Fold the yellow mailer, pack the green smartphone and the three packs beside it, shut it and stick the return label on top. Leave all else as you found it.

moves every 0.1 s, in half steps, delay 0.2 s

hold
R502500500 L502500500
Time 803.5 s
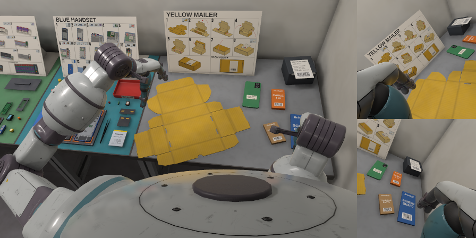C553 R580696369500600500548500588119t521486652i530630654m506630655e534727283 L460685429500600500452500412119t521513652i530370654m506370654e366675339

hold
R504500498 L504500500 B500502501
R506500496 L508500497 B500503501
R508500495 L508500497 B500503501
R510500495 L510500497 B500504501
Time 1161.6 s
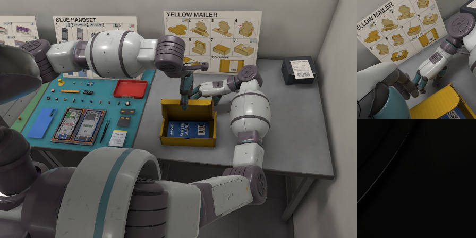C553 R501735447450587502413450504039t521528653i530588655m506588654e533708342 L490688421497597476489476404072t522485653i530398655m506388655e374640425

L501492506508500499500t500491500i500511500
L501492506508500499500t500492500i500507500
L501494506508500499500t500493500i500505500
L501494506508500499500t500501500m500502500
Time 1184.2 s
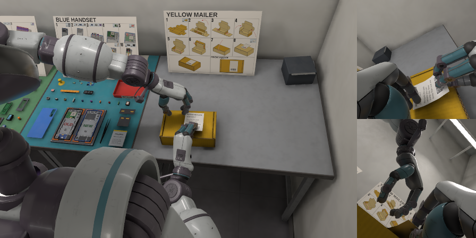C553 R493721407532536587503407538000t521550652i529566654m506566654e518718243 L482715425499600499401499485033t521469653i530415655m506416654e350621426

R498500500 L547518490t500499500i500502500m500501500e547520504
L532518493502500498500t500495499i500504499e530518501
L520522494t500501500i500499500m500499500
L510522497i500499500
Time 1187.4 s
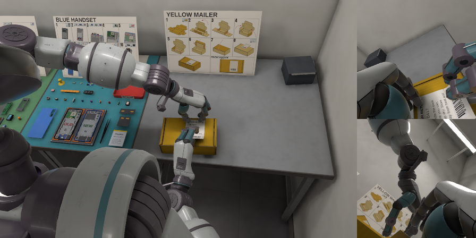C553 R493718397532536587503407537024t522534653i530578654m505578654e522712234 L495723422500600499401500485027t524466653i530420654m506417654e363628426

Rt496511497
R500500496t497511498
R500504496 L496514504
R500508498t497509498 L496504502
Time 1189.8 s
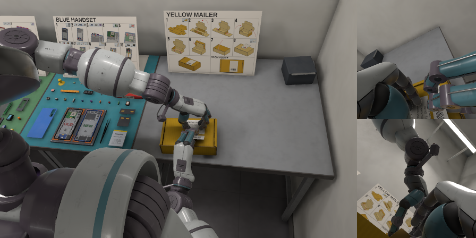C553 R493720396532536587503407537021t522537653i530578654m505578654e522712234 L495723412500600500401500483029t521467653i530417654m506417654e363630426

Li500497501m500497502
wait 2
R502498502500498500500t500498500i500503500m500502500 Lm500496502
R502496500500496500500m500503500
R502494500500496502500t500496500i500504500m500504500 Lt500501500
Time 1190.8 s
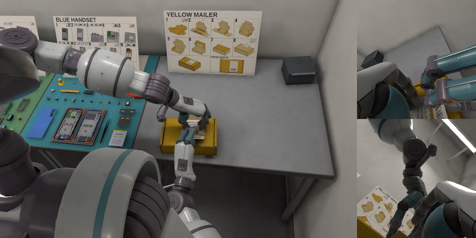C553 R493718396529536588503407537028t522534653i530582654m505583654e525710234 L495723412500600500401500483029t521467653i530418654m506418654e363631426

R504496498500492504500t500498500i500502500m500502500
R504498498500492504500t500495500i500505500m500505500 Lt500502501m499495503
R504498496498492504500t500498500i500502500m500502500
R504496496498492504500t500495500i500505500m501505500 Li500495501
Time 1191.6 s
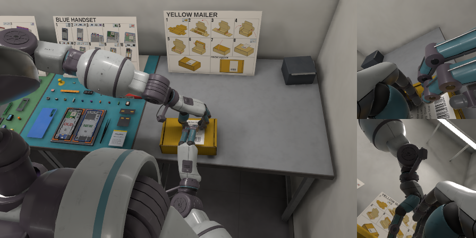C553 R493716394516537591503407538044t521526653i530590654m506591654e537701233 L495723412500600500401501484030t521467653i530416655m506418654e363631426

Rt500495500i500505500m500504500 Li500497501
Lm500493503
L502502502500500500500m500493502
hold
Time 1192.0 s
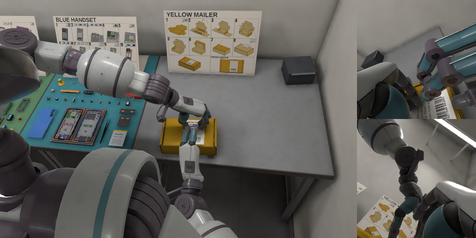C553 R493715393513537592503407537055t521521653i530596654m506596654e539700234 L495723412501600500401501483030t521467653i530416655m506418654e363631426

Li500500499
Lt500499499i500503499m500498500
L498504500m500499500
R500500498500498500500
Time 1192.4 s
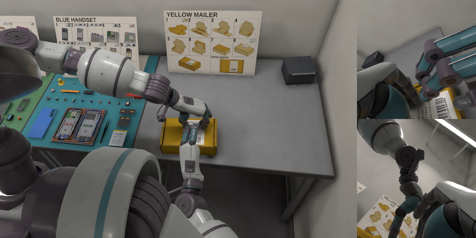C553 R494715394513538592503407537057t521519653i530597654m506597654e539700234 L496723413501600501401501484034t521469654i530414655m506414655e363631426

R502500496500494502500 Lm500501500
R501498494500492502500t500498500i500502500m500502500
R501496494500492502500 Lm500502500
R502496496500494504500m500502500 Lm500502500
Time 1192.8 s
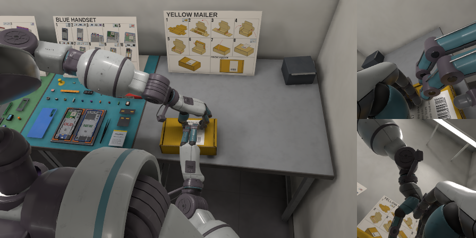C553 R493715393510537592502407537057t521519653i530597654m506597654e542697234 L496723413501600501401501484032t521467653i530417655m506413655e363631426

R500500498 Lm500503500
hold
Lm500502500
Lm500502500
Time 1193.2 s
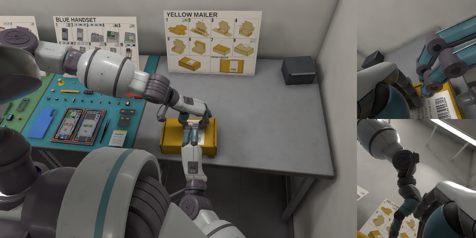C553 R493714392506537593503407537061t521518653i530599654m506599654e545695234 L496723413501600501401501484031t521467653i530417655m506416655e363631426

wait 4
R500502498
hold
Lm500500499
hold
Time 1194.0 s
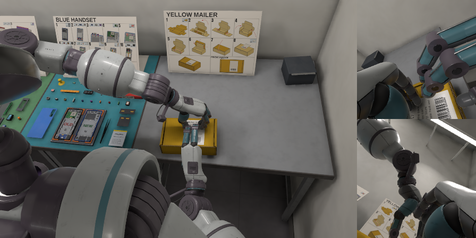C553 R493714392506537593503407537061t521518653i530599654m506599654e545695234 L496723413501600501401501484030t521467653i530417655m506418654e363631426

hold
R506490473496500500500t500498500i500502500m500501500 L497506494m500499500
R511480447492502501500t500495500i500505500m500505500 L495512486
R515476437490504499500t500491500i500508500m500508500 L494514478
R515476439490504499500t501489500i500510500m500510500e524428456 L494514472t501501501
R515476441492502501500t501489500i500511500m500511500e527422460 L495516470
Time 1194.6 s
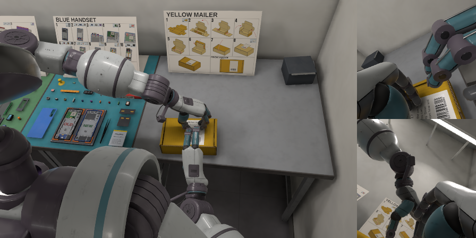C553 R495712384506541591503409541067t521515653i530602654m506602654e547685226 L495723411501600500401501483029t520466653i530417655m506417654e362632426

R515478446492502501500t500489500i500511500m500511500e519428462 L495516468t502502501
R509488467t500489500i500511500m500511500e508458475 L495516466t504503501
Rt500489500i500510500m500511500e501488492 L495514464t505504501i501500500
Rt500489500i500507501m500511500 L495514466m500500501
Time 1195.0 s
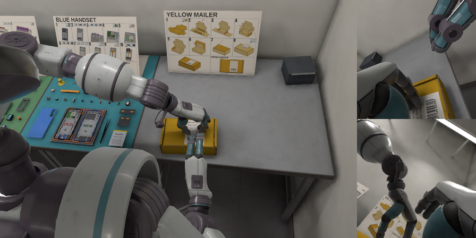C553 R497707372507547588504412547095t521501653i530616654m506616655e552670219 L494724405501600501401501483028t519466653i529417654m506417654e361635426

R502500502t500491499i500504500m500509500 L497514470t505504501
Ri500505499 L499514492
L501512514t505504501
L502512528m500498501e502492502
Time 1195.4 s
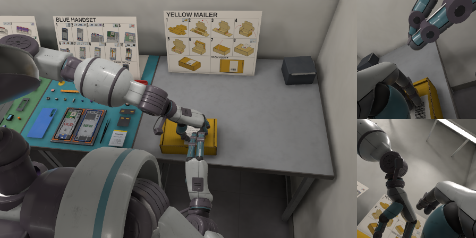C553 R498707371508547588504412547119t521487652i530625655m506629655e552670219 L494724400501600501401501484028t520466653i530417654m506418654e362636425

L503512534
L503512538t497502501i499499501
L501514540t495500501m500497501
L501514538t494500501
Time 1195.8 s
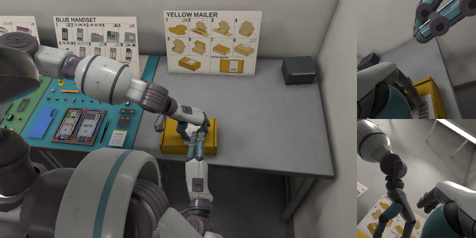C553 R498707371508547588504412547119t521486652i530630654m506630655e552670219 L494724404500600500401500484031t528469654i531418654m506418654e362633426

L501514538t493499500i499498500m499497501
L503516540t492498500
L503516538t491498499i500498500
L501516540e502496502
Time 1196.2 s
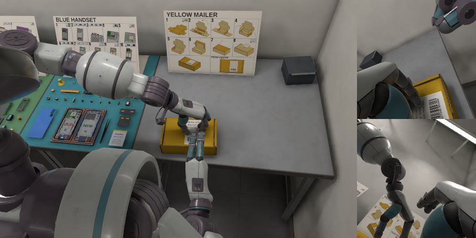C553 R498706371508547588504412547119t521486652i530630654m506630655e552670219 L495723411500600500401500483032t526470654i529417655m506417654e363631426

L501514538t492498499i500498500m500497501
L500504528t493503499i500494500m500493501
L497490514t493501499i500496500m500495501
L482476502t497505499i500494500m500492501
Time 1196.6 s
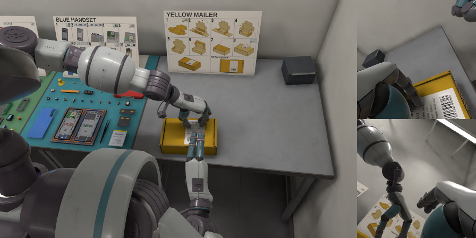C553 R498707371508547588504412547119t521486652i530630654m506630655e552670219 L496723417500600500401500483031t521468654i530416655m505416654e363629426

L463466489t503506500i500495500m500494500
L438464479t505509500i500493500m500493499e437472495
L418464475t504510500i500492500m500493499e419466491
L408462476t502511500i500491500m500491500e409466488
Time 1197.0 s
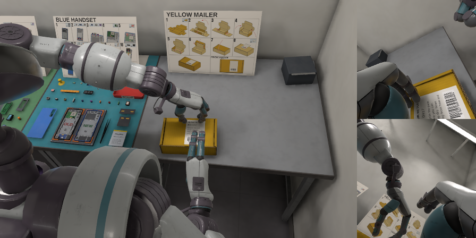C553 R498707372508547588504412547119t521486652i530630654m506630655e552670219 L490718417501600500401501483045t518474653i530408655m505407655e354625426

L403466474t501512500i500490500m500490500e404470482
L403466472t501512500i500489500m500489500e404472476
L403462472t500512500i500489500m500489500e403468470
L403464470t500511500i500489500m500489500e405466466
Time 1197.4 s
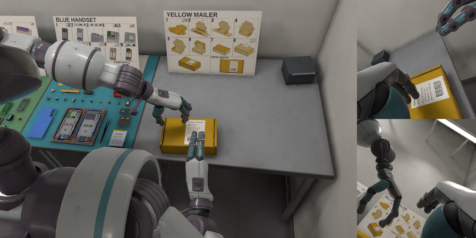C553 R498706371508547588504412547119t521486652i530630654m506630655e552670219 L470710411501600501401501483070t521487653i530397655m505396654e333618422

L409466474t500511500i500489500m500489500e413466463
L444480485t500511500i500489500m500489500
L482494496t500511500i500491500m500489500
Lt500510499i500491499m501490500
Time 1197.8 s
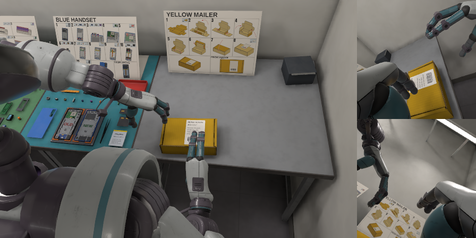C553 R498706371508547588504412547119t521486652i530630654m506630655e552670219 L450702405501600501401502483099t521502653i530382655m505382655e315613415

Li500494499
hold
hold
R498500498 L498500498
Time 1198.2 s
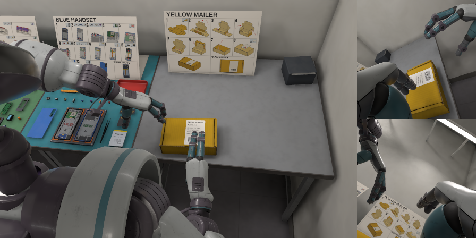C553 R498707371508547588504412547119t521486652i530630654m506630655e552670219 L450702405501600500401501484119t521513652i530371654m506371655e315612415

L498500500
R500500500 L498500500
hold
hold
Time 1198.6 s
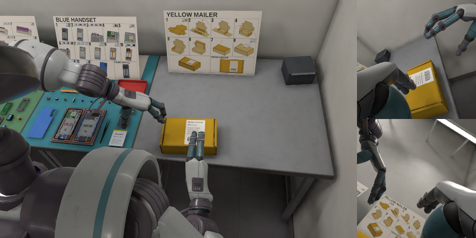C553 R498707371508547588504412547119t521486652i530630654m506630655e552670219 L449702405501600501401501484119t521514652i530372654m506370655e315612415

hold
hold
hold
hold
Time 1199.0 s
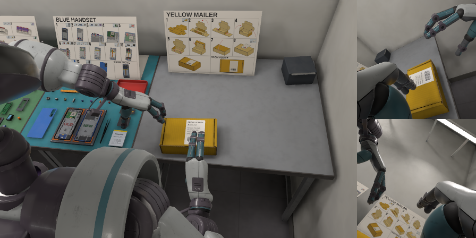C553 R498707371508547588504412547119t521486652i530630654m506630655e552670219 L449702405500600500401501484119t521514652i530372654m506370655e315612415

hold
hold
hold
hold
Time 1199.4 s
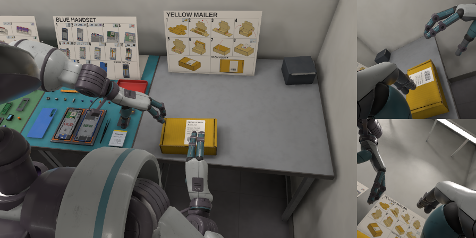C553 R498707371508547588504412547119t521486652i530630654m506630655e552670219 L449702405500600500401501484119t521514652i530372654m506370655e315612415

done
